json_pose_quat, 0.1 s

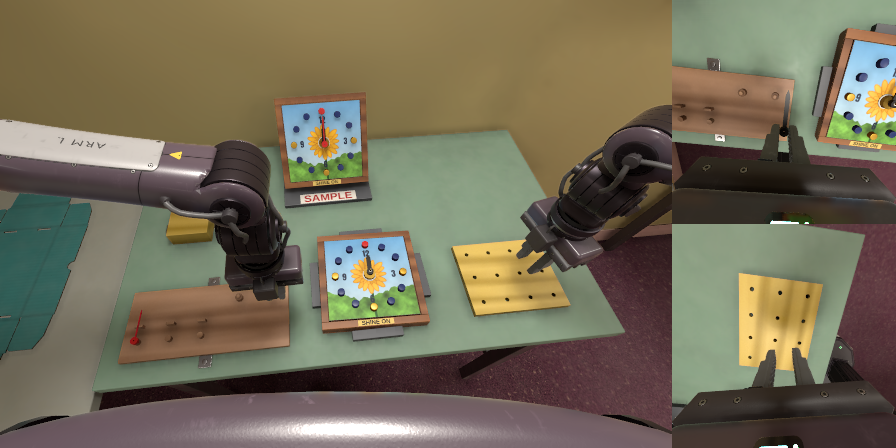R 408 -362 112, 0 0 -100, -95 -31 0, 23. L 350 107 103, -1 1 -100, 12 -99 -1, 12. Base. Head 0 56. Camera 126 -2 657, 56 0 -83, 0 -100 0
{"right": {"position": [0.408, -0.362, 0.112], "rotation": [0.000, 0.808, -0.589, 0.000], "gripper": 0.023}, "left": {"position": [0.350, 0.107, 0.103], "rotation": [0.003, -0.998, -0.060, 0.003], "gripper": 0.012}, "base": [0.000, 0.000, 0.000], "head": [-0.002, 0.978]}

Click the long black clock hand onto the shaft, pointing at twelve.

{"right": {"rotation": [0.001, 0.808, -0.589, 0.000]}, "left": {"position": [0.368, 0.060, 0.106], "rotation": [-0.001, -0.998, -0.056, -0.001], "gripper": 0.000}}
